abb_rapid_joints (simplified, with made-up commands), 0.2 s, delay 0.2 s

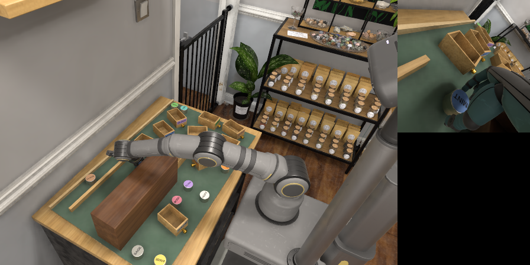R joints -23 67 -17 53 -21 72 112, 597 29 33, 0 0 -100, 0 -100 0, 32, tips 12 9 104, 12 70 105, 6 36 62. Torso joints 481. Base. Camera 97 646 939, 29 -68 -68, -89 -45 7
MoveAbsJ [-22.6,66.8,-17.2,52.9,-20.9,72.2,112.4], v10, fine, tool0;
g_MoveTo 31.7;
Set_thumb [12.1,8.9,104.4];
Set_index [12.4,70.1,105.1];
Set_middle [5.6,36.3,61.9];
Set_torso [481.1];
Set_base [0.0,0.0,0.0];

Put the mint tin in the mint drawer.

MoveAbsJ [-22.7,66.5,-17.2,53.3,-20.9,72.0,112.5], v10, fine, tool0;
g_MoveTo 26.8;
Set_thumb [12.1,14.8,104.4];
Set_index [12.4,64.1,105.1];
Set_middle [5.6,36.3,62.0];
Set_base [0.0,-0.1,0.0];
